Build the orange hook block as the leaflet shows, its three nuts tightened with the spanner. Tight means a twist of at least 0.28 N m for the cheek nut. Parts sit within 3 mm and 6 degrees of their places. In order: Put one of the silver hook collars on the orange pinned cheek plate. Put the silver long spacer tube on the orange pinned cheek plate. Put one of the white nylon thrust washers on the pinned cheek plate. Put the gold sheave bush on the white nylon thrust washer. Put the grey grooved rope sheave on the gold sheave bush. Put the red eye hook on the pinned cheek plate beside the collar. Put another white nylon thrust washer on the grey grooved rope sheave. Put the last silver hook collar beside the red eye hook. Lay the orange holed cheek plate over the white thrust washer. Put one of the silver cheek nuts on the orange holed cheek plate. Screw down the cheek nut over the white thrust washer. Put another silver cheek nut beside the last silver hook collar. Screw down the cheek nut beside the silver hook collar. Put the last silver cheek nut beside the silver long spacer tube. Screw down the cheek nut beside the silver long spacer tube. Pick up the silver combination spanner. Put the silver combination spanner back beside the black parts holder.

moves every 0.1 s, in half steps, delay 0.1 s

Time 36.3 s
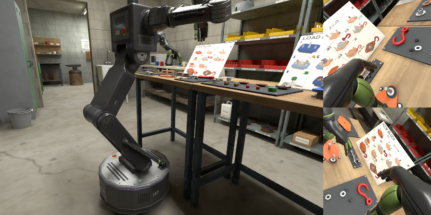C515 R558466553500600500540500592096t515488623i521606624m504606625r487607622l472604602e563447461 L523506610499599490400499494096t516511623i523395624m506397626r490460566l478461560e441478659

Lm500498500
hold
L493498507t500486501i501512501m500510500
L485498524t500484501i501515501m500512500
L472498547502498500500t500485501i500513500m500512500
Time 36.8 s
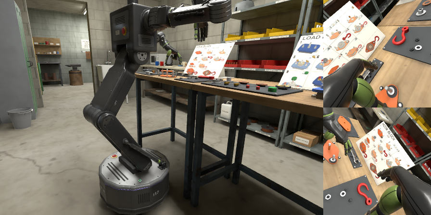C515 R559466553500600500540500592096t515488623i521606624m504606625r487607622l472604602e563447461 L522506611499599490400499494090t515505624i524402626m506399625r490460566l478461560e441477660

L460498571504498499500t500488500i500511500m500512500
L452498586504498499500t500486500i500512500m500512500
L449498590504498499500t500487500i500513500m500512500
L449500590504498501500t500495500i500510500m500512500
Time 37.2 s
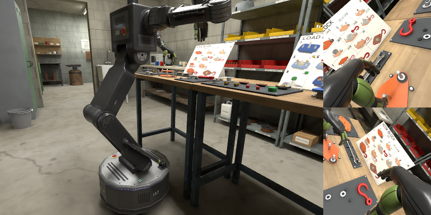C515 R558466553500600500540500592096t515488623i521606624m504606625r487607622l472604602e563447461 L514505627500600492400499493056t515488624i524418625m506415625r490460566l478461560e426474663

L451500590504498501500t500498500i500505500m500505500
L452500588506498499500t500498500i500503500m500505500
L450498588506498499500t500497500m500503500
L450498588504498499500t500499500i500502500m500502500
